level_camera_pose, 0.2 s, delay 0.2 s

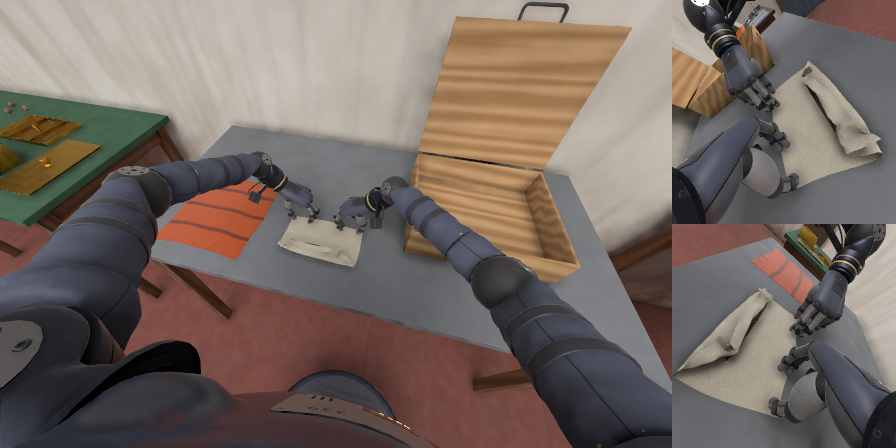R 46 622 467, -1 100 0, -93 -1 36, 41, tips 15 19 124, 24 75 125, 6 75 125, -10 40 66, -21 39 59. L -114 622 513, 1 100 0, -99 1 17, 40, tips 15 -19 124, 23 -74 125, 6 -75 125, -10 -40 66, -22 -39 60. Base. Head 15 52. Camera 1438, 0 79 62, 100 0 0
R511655367499600500407499536041t500500500i500500500m500500500r500500500l500500500 L472655378501600500401501517040t500500500i500500500m500500500r500500500l500500500 B500500500 E500500

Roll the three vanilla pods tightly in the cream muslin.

R511656367499600500407499536039t500502500i500497500m500498500l501500500 L472656378501600500401501517039t500498500i500501500m500502500l501500499
